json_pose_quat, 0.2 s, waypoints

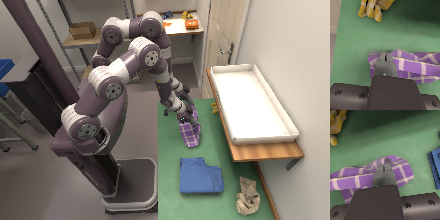R 483 20 895, 58 -4 -82, -7 -100 -1, 3. L 483 174 894, 58 -4 -82, -7 -100 1, 2. Base. Camera 372 -583 1653, -4 68 -73, 100 -2 -7
{"right": {"position": [0.483, 0.020, 0.895], "rotation": [0.008, 0.953, -0.034, 0.303], "gripper": 0.003}, "left": {"position": [0.483, 0.174, 0.894], "rotation": [0.013, 0.952, -0.031, 0.304], "gripper": 0.002}, "base": [0.000, 0.000, 0.000]}

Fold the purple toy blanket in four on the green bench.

{"right": {"position": [0.501, 0.018, 0.877], "rotation": [0.009, 0.952, -0.034, 0.304], "gripper": 0.000}, "left": {"position": [0.502, 0.175, 0.878], "rotation": [0.011, 0.952, -0.030, 0.305], "gripper": 0.003}}
